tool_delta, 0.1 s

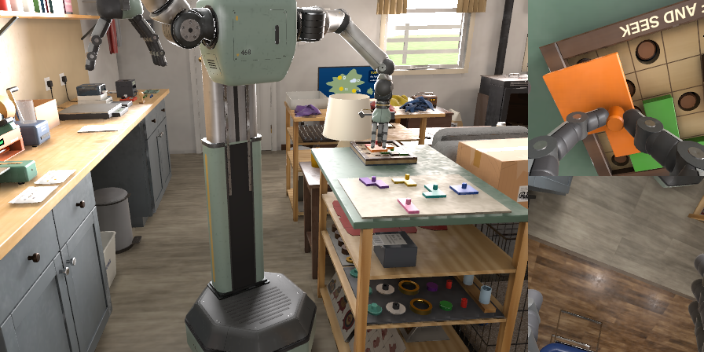R -300 71 976, 0 100 0, 86 0 50, 126, tips 0 -75 145, 23 74 147, 0 74 147, -23 74 147. L 491 497 1837, -2 100 -5, 32 5 95, 10, tips 0 14 144, 23 -79 145, 0 -13 146, -23 -86 141. Base. Camera 1365, -1 33 94, 100 2 0

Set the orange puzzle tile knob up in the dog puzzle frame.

R499501500500500500500 L505508516500500501490t500489496i500500500m500517492r500505502 B500500500
